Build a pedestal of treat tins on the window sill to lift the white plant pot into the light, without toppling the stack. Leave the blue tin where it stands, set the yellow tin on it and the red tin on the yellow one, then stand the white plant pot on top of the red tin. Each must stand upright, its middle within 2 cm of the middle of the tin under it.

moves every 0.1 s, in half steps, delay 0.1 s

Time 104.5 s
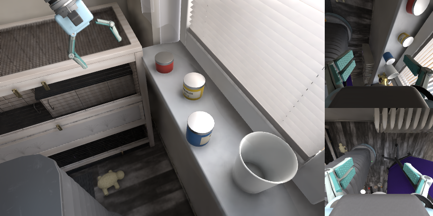C551 R509616215500600500538500407120e476516187 L452596382542590490578470555120e368550379

hold
hold
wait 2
E503500
E517501
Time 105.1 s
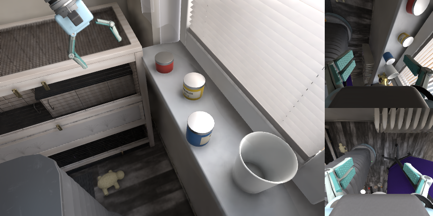C551 R509616215500600500538500407120e476516187 L452596382542590490578470555120e368550379

E542502
E573503
E604504
E632505
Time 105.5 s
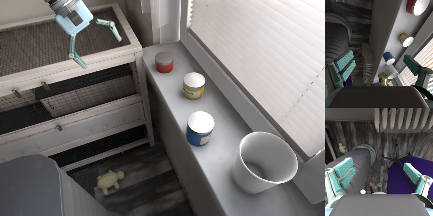C551 R509616215500600500538500407120e476516187 L452596381542590490578470555120e368550379

E653507
E665507
E669508
E665507
